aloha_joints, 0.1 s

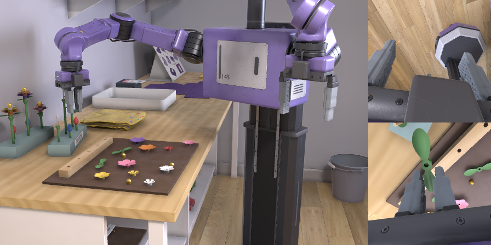R joints 119 54 57 87 77 99 95, 553 -340 162, 0 0 -100, -99 15 0, 17. L joints 155 -13 -36 103 49 -78 -20, 455 402 254, 0 0 -100, 0 -100 0, 94. Torso joints 711. Base. Camera 1353 845 484, -72 -64 -26, -67 74 0
[2.706, -0.225, -0.636, 1.794, 0.854, -1.356, -0.356, 1.00, 2.077, 0.949, 1.002, 1.521, 1.336, 1.736, 1.663, 0.19, 0.711, 0.000, 0.000, 0.000]

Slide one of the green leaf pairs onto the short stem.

[2.705, -0.225, -0.636, 1.793, 0.854, -1.357, -0.356, 1.00, 2.032, 0.906, 0.996, 1.323, 1.358, 1.745, 1.688, 0.18, 0.711, 0.000, 0.000, 0.000]
